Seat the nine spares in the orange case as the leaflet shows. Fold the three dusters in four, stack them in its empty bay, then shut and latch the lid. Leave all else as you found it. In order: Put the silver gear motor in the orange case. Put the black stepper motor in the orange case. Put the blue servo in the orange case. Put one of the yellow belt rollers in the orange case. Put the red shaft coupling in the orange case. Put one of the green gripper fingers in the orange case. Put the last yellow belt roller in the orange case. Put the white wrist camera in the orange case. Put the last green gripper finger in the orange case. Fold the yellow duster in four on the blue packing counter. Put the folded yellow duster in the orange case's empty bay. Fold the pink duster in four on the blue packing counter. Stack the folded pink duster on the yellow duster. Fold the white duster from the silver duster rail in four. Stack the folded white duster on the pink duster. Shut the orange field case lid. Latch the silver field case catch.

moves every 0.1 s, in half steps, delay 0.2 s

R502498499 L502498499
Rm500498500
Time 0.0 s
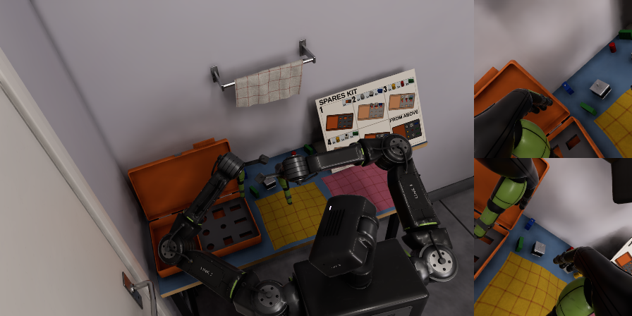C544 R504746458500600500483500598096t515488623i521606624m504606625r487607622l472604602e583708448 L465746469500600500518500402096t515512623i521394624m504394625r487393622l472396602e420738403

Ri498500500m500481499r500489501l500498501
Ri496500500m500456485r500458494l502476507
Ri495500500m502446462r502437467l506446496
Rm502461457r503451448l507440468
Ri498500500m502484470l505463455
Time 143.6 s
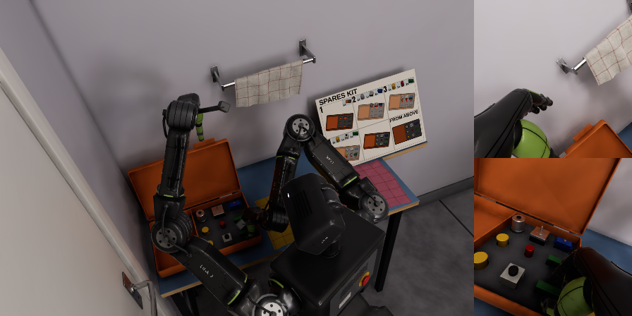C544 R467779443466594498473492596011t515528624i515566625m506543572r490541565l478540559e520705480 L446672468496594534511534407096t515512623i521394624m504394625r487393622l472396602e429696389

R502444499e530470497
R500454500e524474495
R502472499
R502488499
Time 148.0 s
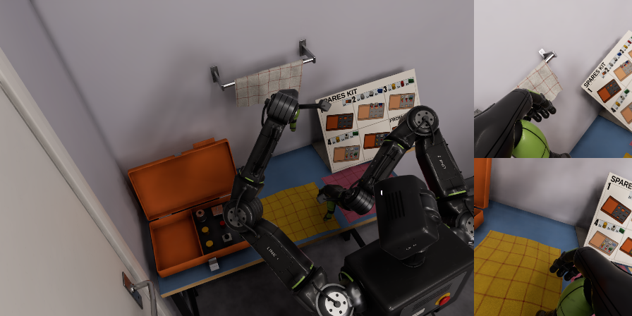C544 R535767450470595506495492600057t515511624i521582625m504584625r488584622l472582609e606700466 L513685472504595529490530405061t515491624i521415626m504415625r488414622l473411609e473704404

R501508517501490493500t500499500i500498500m500499500r500498500 L453572475491490500500t500497500i500504500m500505500r500504500
R503508516501490493500t500506500i500494500m500496500 L451570476490490498500i500504500m500505500l500503500e456542467
R501508517501488493500t500500499i500499500m500499500 L452572478490490498500t500498500i500504500m500504500e459540464
R502508519501488493500t500505500i500498500m500498500 L454572477491490500500t500496500m500500499
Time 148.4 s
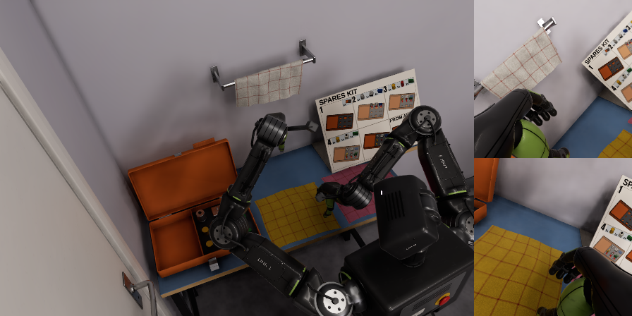C544 R535769454475597504487492599051t515513624i521579626m504581625r488579622l472580609e609702468 L503702467503597524498524403051t515485625i521420626m504420625r488421622l473419609e462715399

R502508519501490493500t500501500i500501500m500498500 L454572477491490500500t499500500m500501500
R502508519501490493500t500501500 L454572477491490500500t499500500m500501500
R501508517499490494500t500499500 L461574478491490500500t500501500
R503508516499490494500 L475578483491494500500
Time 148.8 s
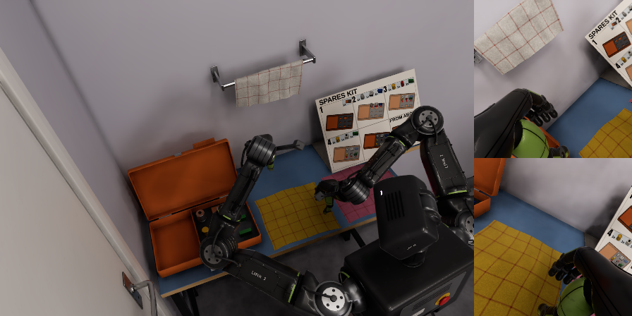C544 R536771457480598503480493598045t515517624i521577626m504578625r488578622l472580609e612704470 L493716462502598518504518402046t515483625i521422626m504421625r488422622l472420609e454724391

R504508518502490495500 L489582490491498500500
R502508519502488495500 L502586495494498501500
R501508517501488493500 L509588496494500501500
R501508517499490494500 L509588496493500499500
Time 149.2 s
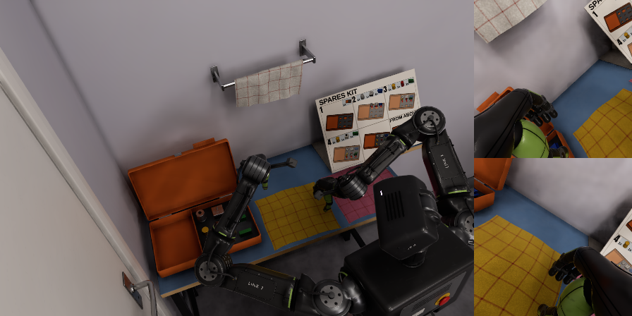C544 R536774462485599502470494595046t515517624i521577626m504577625r488578622l472580609e615706471 L487736459502599512510511401046t515484625i521422626m504422625r488422622l472420609e448734383

R504508518499490494500 L510590498493500499500e490534478
R504508518501490493500 L510590498496500500500
R503508516501490493500 L510588498496500500500
R501508517501490493500 L509590496493500499500
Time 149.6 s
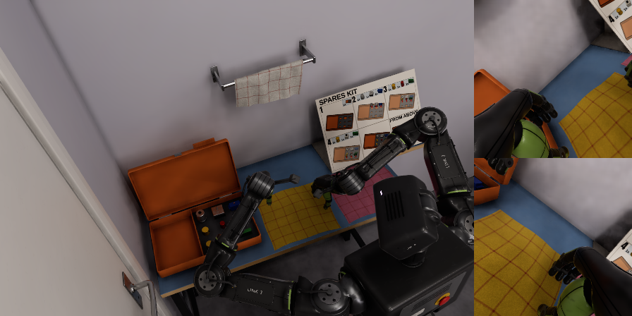C544 R536776466490600500462496593046t515517624i521577626m504577625r488578622l472580609e617708472 L488756458502600507510507401046t515484625i521422626m504422625r488422622l472420609e446743379

R501508517501490493500 L509584496
R501506513500492496500 L507566497496500500500
R502504508499494498500 L505544497
L504520500
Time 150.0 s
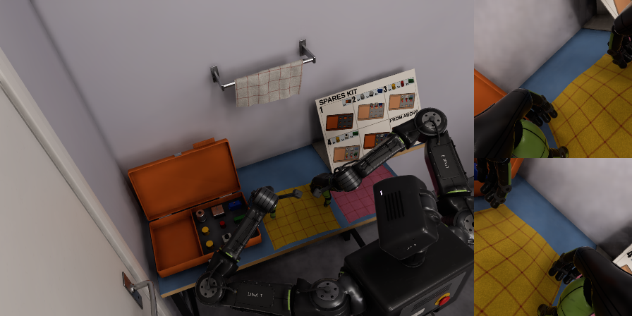C544 R536778469495600501456497590046t515517624i521577626m504577625r488578622l472580609e618710473 L490773458503600503510503401046t515484625i521422626m504423625r488422622l472420609e446751376

hold
hold
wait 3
L505496502
hold
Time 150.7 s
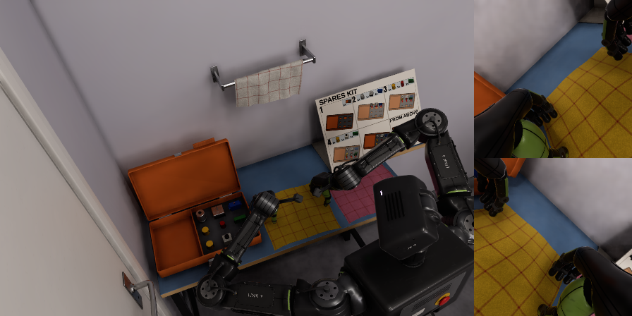C544 R536779470496600500454498589046t515517624i521577626m504577625r488578622l472580609e619710474 L490779458503600502510502401046t515484625i521422626m504423625r488422622l472420609e446754375

hold
L501500497
R502504499 L501504497
R502510499 L499512498
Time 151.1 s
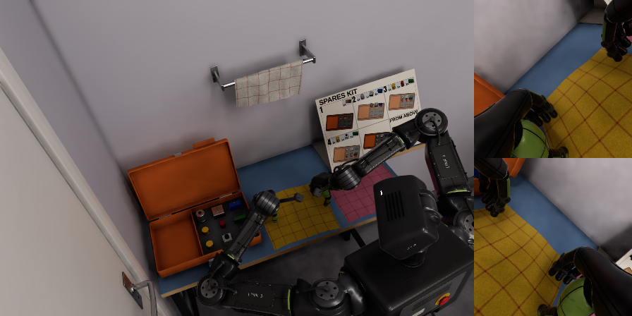C544 R536779470496600500454498589046t515517624i521577626m504577625r488578622l472580609e619710474 L490779458503600502510502400046t515484625i521422626m504423625r488422622l472420609e446754376

R502518499e492504502 L496520497
R501522497 L496524495
R501520497 L496520495
R502514499 L498514496
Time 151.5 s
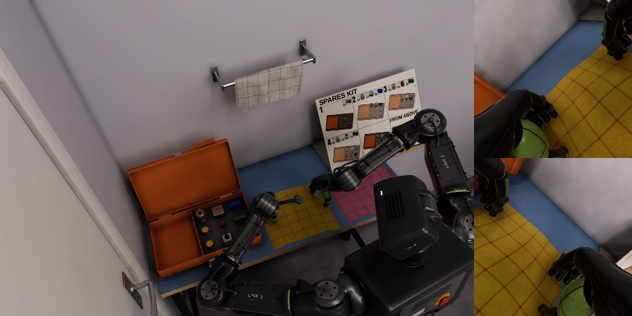C544 R536781470496600500454498589046t515517624i521577626m504577625r488578622l472580609e618711474 L490781458503600502510502401046t515484625i521422626m504423625r488422622l472420609e446755374

R503506501 L501508497
hold
L502498499
hold
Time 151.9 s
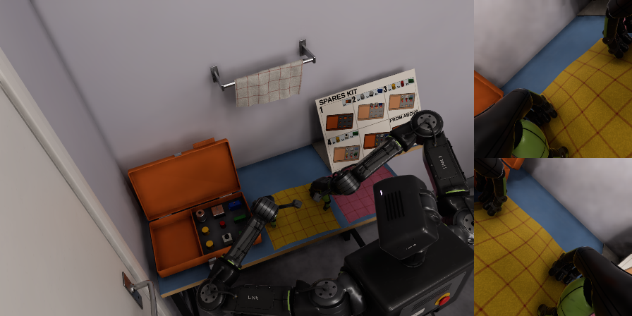C544 R536785470496600500454498589046t515517624i521577626m504577625r488578622l472580609e617713475 L489785457503600502510502401046t515484625i521422626m504423625r488422622l472420609e446756372

R502498499
R502500499 L502498499
R502502499 L502500499
R502504499 L502504499
R502504499 L502504499
hold
